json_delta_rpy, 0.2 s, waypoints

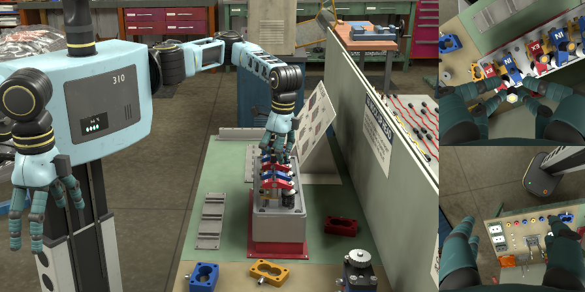R 330 -290 399, 0 0 -100, -44 90 0, 112, tips 19 -66 131, 19 66 131, -19 66 131, -19 -66 131. L 317 398 266, -8 -1 -100, -16 99 0, 26, tips 19 21 109, 19 -21 109, -19 -14 132, -19 14 132. Base. Camera 1007 -632 831, -60 69 -40, 76 65 -2

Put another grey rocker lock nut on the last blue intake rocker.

{"right": {"position": {"x": 0.3, "y": -0.2, "z": -0.2}, "rotation": {"roll": 0.0, "pitch": -0.1, "yaw": 0.0}, "thumb": {"thumb_x": 0.0, "thumb_y": 0.1, "thumb_z": 0.0}, "index": {"index_x": 0.0, "index_y": -0.1, "index_z": 0.0}, "middle": {"middle_x": 0.0, "middle_y": -0.1, "middle_z": 0.0}, "ring": {"ring_x": 0.0, "ring_y": 0.1, "ring_z": 0.0}}, "left": {"position": {"x": -24.6, "y": -13.0, "z": 3.5}, "rotation": {"roll": 0.0, "pitch": 0.8, "yaw": 22.5}, "grip": 0.24, "thumb": {"thumb_x": 0.0, "thumb_y": 0.1, "thumb_z": 0.1}, "index": {"index_x": 0.0, "index_y": 0.6, "index_z": -0.1}, "middle": {"middle_x": 0.0, "middle_y": 15.3, "middle_z": -6.6}, "ring": {"ring_x": 0.0, "ring_y": -14.2, "ring_z": -5.8}}, "base": {"forward": -0.1, "left": 0.2, "turn_left": 0.0}}
